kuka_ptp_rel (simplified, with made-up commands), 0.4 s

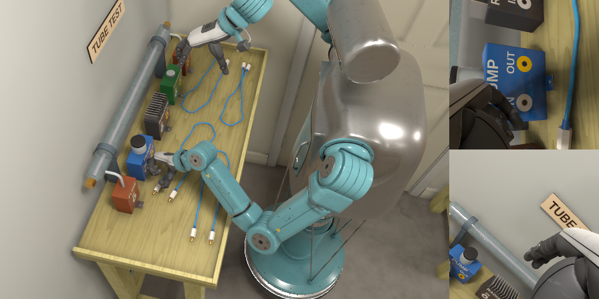R joints 132 8 -84 90 -91 96 -98, 443 32 417, 0 0 -100, 100 0 0, 96, tips 15 -12 123, 21 106 124, 4 106 125. L joints 28 13 -26 108 -2 -77 -20, 557 185 53, 36 46 -81, -80 60 -1, 15, tips 17 -26 106, 17 -68 108, 6 -44 74. Torso joints 328. Base. Camera 267 761 1108, 8 -57 -81, -98 -21 5

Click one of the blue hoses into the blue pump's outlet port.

L: PTP_REL {A1 -0.26, A2 0.03, A3 -0.07, A4 -0.36, A5 -0.14, A6 0.62, A7 0.13}
L: GRIP(14.5)
